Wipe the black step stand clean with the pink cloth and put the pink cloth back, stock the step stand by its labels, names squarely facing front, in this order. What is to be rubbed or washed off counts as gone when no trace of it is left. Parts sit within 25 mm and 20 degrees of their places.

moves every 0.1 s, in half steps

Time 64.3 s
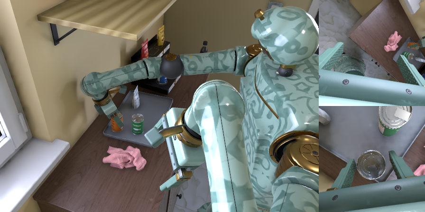C539 R471690456535592518547500412068e521625462 L507615344461590521479469593110e543610278

R500514500
hold
hold
hold
R500500500500500500460
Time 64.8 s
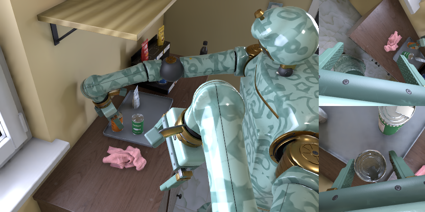C539 R471692456535592519547500412068e521627461 L507615344461590521479469593110e543610278

R500500500500500500460
R502500500500500500460
R502498502500500500490
R500486502500494500490
R500462500500486502490
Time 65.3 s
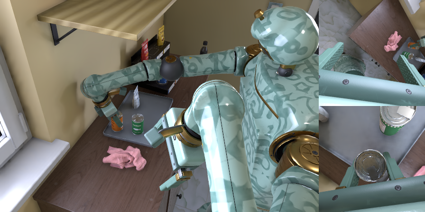C539 R471690456534592520550500413046e521626462 L507615344461590521479469593110e543610278

R500432502498478502500
R501410504498470500500
R504402512500464500500
R512404524502462500500e507436554
R523418545500462498500e516440572
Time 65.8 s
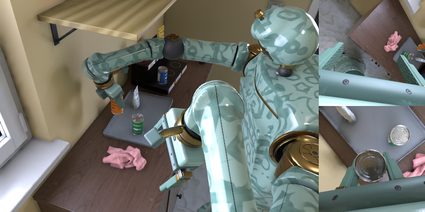C539 R472667460525592529574501433046e522612476 L507615344461590521479469593110e543610278

R535440565500462498500
R543464580500462500500
R546482586502462500500
R548494587502462498500
R549498589502462498500
